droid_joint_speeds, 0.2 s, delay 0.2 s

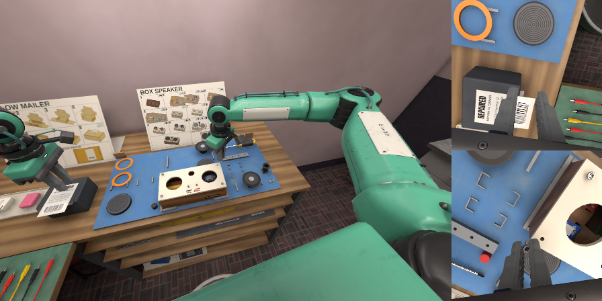R joints 93 38 -95 107 90 -86 -148, 553 -146 116, 1 0 -100, -61 80 0, 8. L joints 92 63 -85 110 -86 97 -48, 537 342 180, -1 0 -100, -100 8 1, 22. Torso joints 579. Base. Camera 133 -25 574, 68 -23 -70, -32 -95 0

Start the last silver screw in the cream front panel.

[0.05, -0.04, -0.10, 0.01, 0.01, 0.07, -0.24, 1.00, 0.02, 0.01, -0.05, 0.01, 0.00, -0.04, 0.00, 0.80, 0.011, 0.000, 0.000, 0.00]
